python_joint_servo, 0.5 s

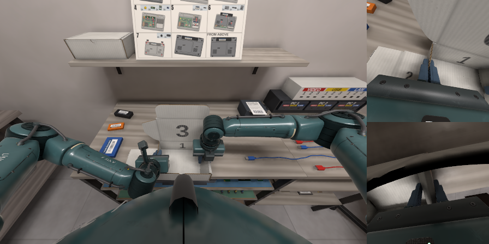R joints 75 33 -97 115 72 -82 84, 364 -90 829, 0 0 -100, -1 -100 0, 30. L joints 69 34 -118 132 -1 -94 114, 392 108 841, 81 -1 -59, 1 -100 2, 2. Torso joints 383. Base. Head 0 45. Camera 109 0 1314, 71 0 -71, 0 -100 0
right.servo_j([1.306, 0.581, -1.687, 1.998, 1.256, -1.427, 1.459])
right.gripper.move(0.030)
left.servo_j([1.211, 0.590, -2.053, 2.295, -0.009, -1.645, 1.986])
left.gripper.move(0.002)
torso.move(0.383)
base.move(0.000, 0.000, 0.000)
head.move(0.001, 0.785)

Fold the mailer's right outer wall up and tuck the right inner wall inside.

right.servo_j([1.307, 0.613, -1.703, 2.003, 1.253, -1.408, 1.437])
right.gripper.move(0.016)
left.servo_j([1.201, 0.587, -2.064, 2.275, -0.023, -1.633, 1.994])
left.gripper.move(0.000)
head.move(0.003, 0.784)
